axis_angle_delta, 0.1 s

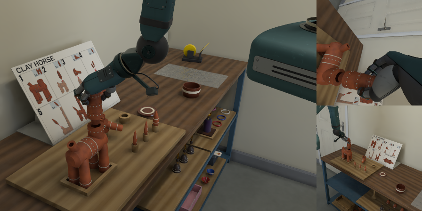R 524 285 269, 62 -17 -76, 27 96 0, 32, tips 16 22 124, 21 69 125, 4 69 125. Base. Camera -148 679 648, 64 -61 -46, -67 -74 4

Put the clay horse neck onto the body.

position: 0.0 0.0 -0.3; rotation: -0.47 0.87 -0.12 0.3; gripper: 1.7; thumb: 0.2 2.3 -0.7; index: -0.1 -1.6 -0.5; middle: 0.0 -0.7 -0.2
base: 0.0 0.0 0.0
